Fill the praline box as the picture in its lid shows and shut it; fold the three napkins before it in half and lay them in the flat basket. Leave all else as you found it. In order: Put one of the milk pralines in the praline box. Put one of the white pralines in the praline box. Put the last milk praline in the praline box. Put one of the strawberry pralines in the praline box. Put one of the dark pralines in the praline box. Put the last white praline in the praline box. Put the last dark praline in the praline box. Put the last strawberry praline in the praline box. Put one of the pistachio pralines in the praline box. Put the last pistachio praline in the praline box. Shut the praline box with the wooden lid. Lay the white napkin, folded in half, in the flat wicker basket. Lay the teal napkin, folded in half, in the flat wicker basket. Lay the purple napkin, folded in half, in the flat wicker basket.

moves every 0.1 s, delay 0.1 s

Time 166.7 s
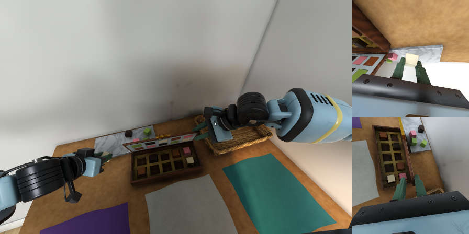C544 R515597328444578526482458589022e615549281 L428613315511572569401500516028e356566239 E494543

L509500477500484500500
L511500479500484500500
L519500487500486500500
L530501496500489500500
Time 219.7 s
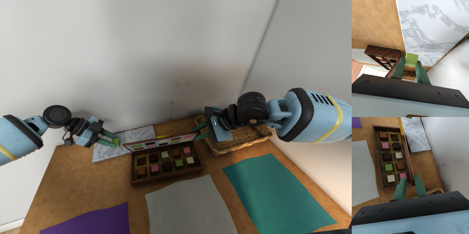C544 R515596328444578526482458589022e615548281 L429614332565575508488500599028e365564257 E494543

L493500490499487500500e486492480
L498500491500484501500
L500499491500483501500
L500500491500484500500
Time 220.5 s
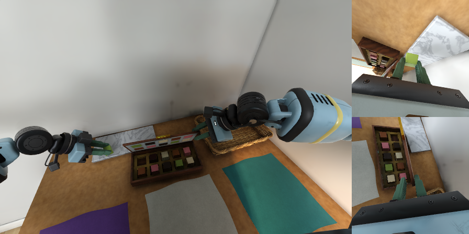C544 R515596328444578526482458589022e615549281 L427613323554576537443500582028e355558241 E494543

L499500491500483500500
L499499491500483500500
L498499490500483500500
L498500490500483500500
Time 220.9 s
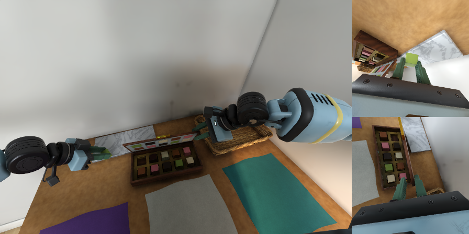C544 R515596328444578526482458589022e615549281 L426613319543576549424500565028e353557236 E494543

L499500490501483499500
L500499491501483499500
L503499492500483500500e501503503
L506500492500483500500
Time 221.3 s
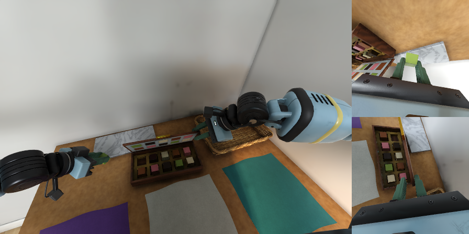C544 R515596328444578526482458589022e615548281 L427613314529576559410500544028e353558234 E494543

L507500493500483500500
L507501493500483500500
L507500493500483500500
L507500493500483499500
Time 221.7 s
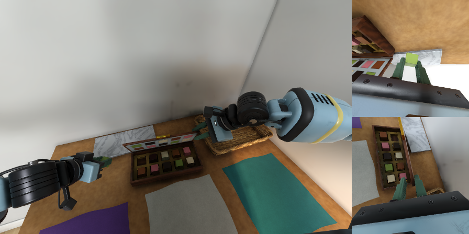C544 R515596328444578526482458589022e615548281 L429613311515576564403500523028e355562238 E494543

L508500492500483499500
L508501492500483500500
L508501492500483500500
L509500492500484500500
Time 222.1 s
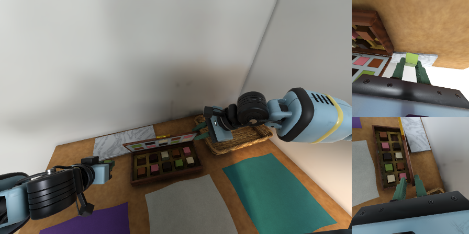C544 R515596328444578526482458589022e615548281 L433613307496576565400501494028e362572248 E494543

L516500498500488500500e524516528
L525501505500492500500e529516532
L533501512500496500500e535516534
L538501516e538514534
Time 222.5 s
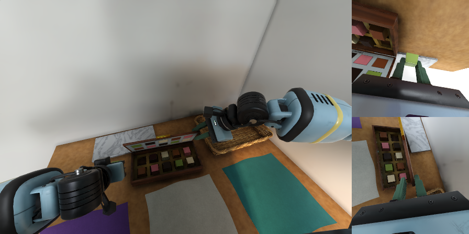C544 R515596328444578526482458589022e615548281 L443614309488576564402501480028e375579261 E494543

L536501517e537511529
L531501516e532507523
L523501516500500500500
L515504514
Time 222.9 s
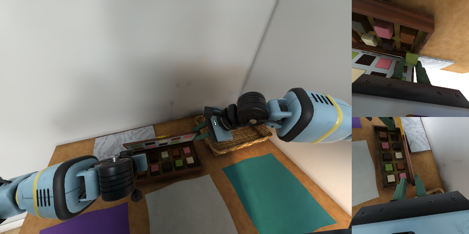C544 R515596328444578526482458589022e615548281 L457614316487576564402500480028e389583271 E494543

L508508510
L503511505
L501509502
L500506501
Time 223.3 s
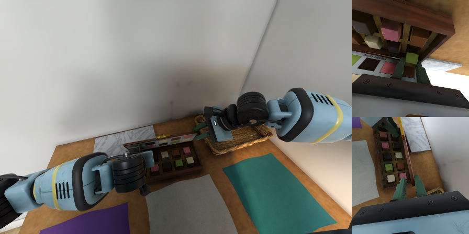C544 R515596328444578526482458589022e615548281 L459618319487576564402500480028e391584272 E494543

hold
hold
hold
L500501499
L500502500
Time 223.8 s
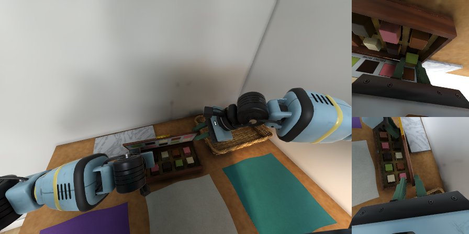C544 R515596328444578526482458589022e615549281 L459619319487576564402500480028e391585272 E494543

L501504500
L501505500
L500506500
L500506500
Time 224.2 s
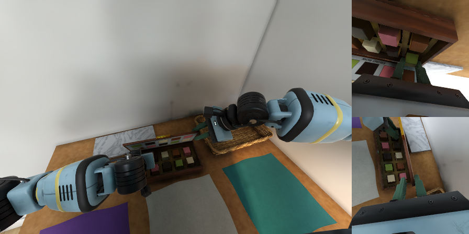C544 R515596328444578526482458589022e615548281 L459621319487576564402500480028e391586271 E494543

L500505500
L500505500
L500504500
L500503500
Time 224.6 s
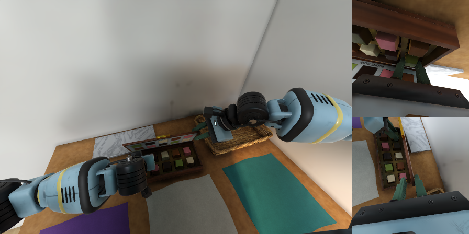C544 R515596328444578526482458589022e615548281 L459623319487576564402500480028e391587270 E494543

L500503500
L500503500
L500503500
L500503500
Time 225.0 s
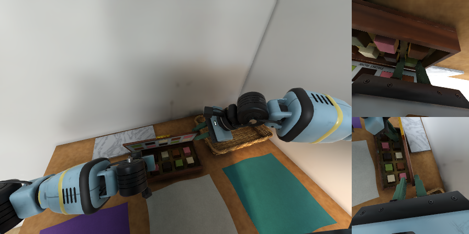C544 R515596328444578526482458589022e615549281 L459624319487576564402500480028e391587270 E494543

L500503500e500498501
L500500500
hold
hold
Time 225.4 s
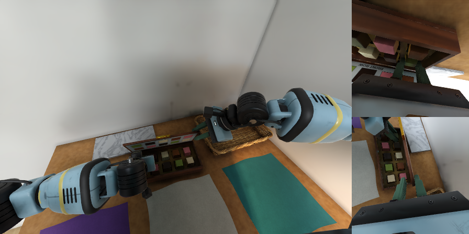C544 R515597328444578526482458589022e615549281 L459625319487576564402501480028e391587270 E494543

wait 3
L500499500
hold
hold
L500499500500500500507
hold
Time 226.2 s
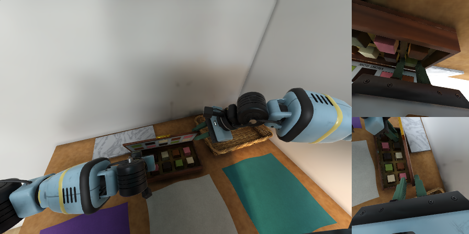C544 R515597328444578526482458589022e615549281 L459624319487576564402500480030e391586270 E494543

hold
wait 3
L500497499
L501494498
L501488496
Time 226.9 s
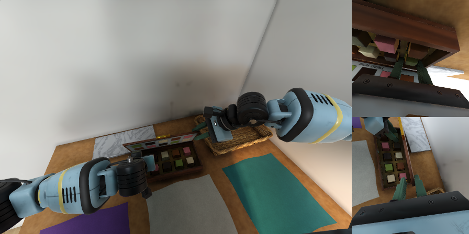C544 R515597328444578526482458589022e615549281 L459623319487576564402500480035e391586271 E494543

L501483494
L495481487497500500500
L487482480493500499500
L477485477489500498500
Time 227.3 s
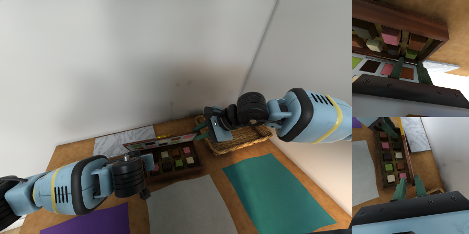C544 R515597328444578526482458589022e615549281 L458616314488578562402500480035e389584270 E494543

L470487477486500497500
L465489477484500496500
L464491478484500496503e466481477
L465492481484501497500e469479477
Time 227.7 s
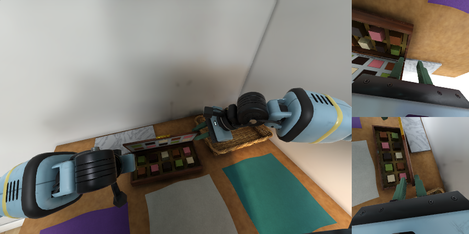C544 R515597328444578526482458589022e615549281 L444610304492590544402500481035e375577262 E494543

L466492482483500497507e473480477
L469491483483500496500e477481478
L471491484484500496505
L472491485485500497500
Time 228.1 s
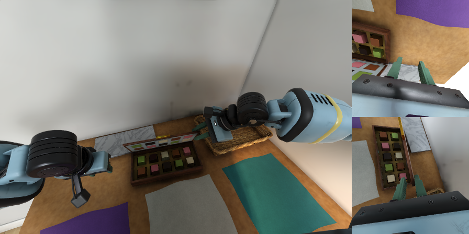C544 R515597328444578526482458589022e615549281 L431607297495597523402500481043e366571255 E494543

L473492486486500497500
L481494490489500498500
L488496493493500499500
L494498497497500499500
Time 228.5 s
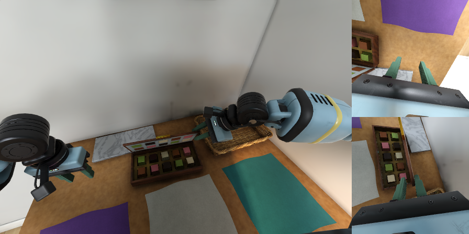C544 R515597328444578526482458589022e615549281 L420603292500600502402500481048e359565247 E494543

L498500499499500500503
hold
hold
hold
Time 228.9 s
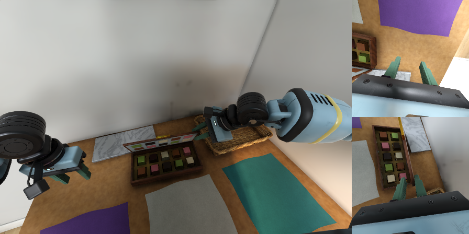C544 R515597328444578526482458589022e615549281 L419603291500600500402500481051e359565246 E494543

hold
R501498500
R501496500499501499500
R502493500499501497500
R503490500499501496500
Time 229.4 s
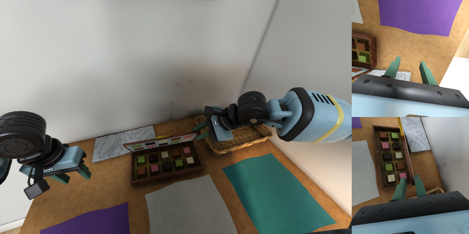C544 R516595328445579526483459589022e615547281 L419603291500600500402500481051e359565247 E494543

R504488499498502495500
R503488499498502494500
R493492498499503492500
R483496496501504490500
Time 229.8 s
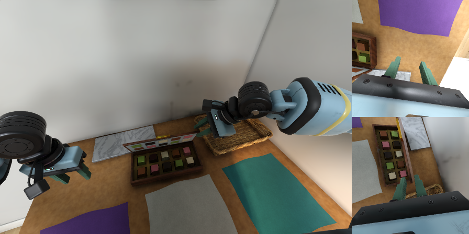C544 R517591328451583525482462591022e614544282 L419603291500600500402500481051e359565247 E494543

R477500494501505489500
R474501494501505488500
R473501494502505487500
R473501494502504488500
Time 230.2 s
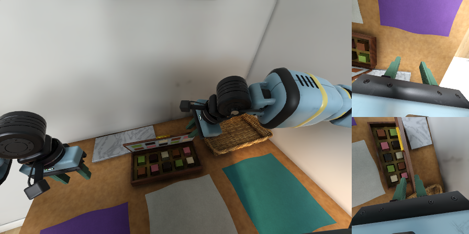C544 R506590326470591529482465592022e595538295 L419603291500600500402500481051e359565247 E494543

R474501494501504489500e456484516
R477501494501504490500e459486512
R479500495501503493500
R481501495501502495500
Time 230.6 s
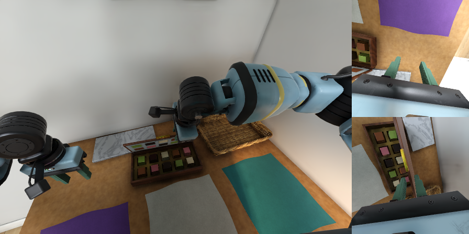C544 R495591324486594532482466592022e577534302 L419603291500600500402500481051e359565247 E494543

R482500496501501496500
R483500497501501497500
R488500497
R493500498500500499500
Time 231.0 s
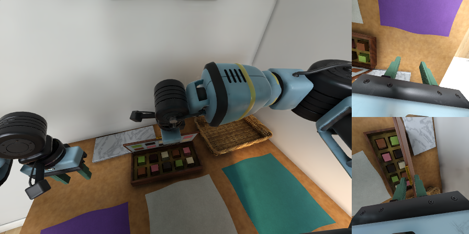C544 R488591323492594533482466592022e569533303 L419603291500600500402500481051e359565247 E494543

R497500499500500499500
hold
hold
hold
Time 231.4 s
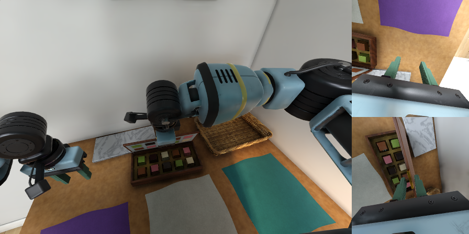C544 R486591322493594533482466592022e566532303 L419603291500600500402500481051e359565247 E494543

R501502499
R501503498501500500500
R501503496
R501503495502500501500
R502504493502500501500
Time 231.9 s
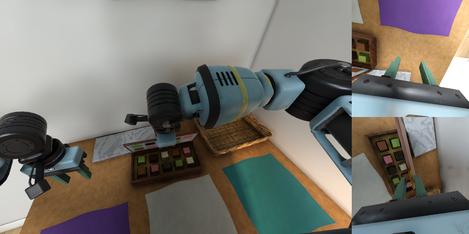C544 R486592321493594535482465592022e567533303 L419603291500600500402500481051e359565247 E494543

R502505491503500501500
R502506490503500500500
R502507490503500500500
R502508490504500501500
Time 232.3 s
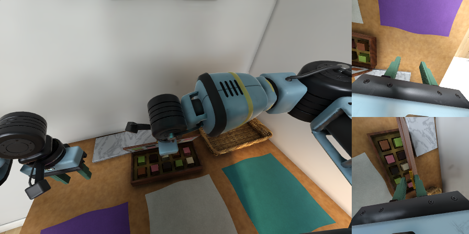C544 R487594317492592539483461590022e567534303 L419603291500600500402500481051e359565247 E494543

R503509489504500501500
R503511488504500501500
R503512488504500501500
R503513488505500501500
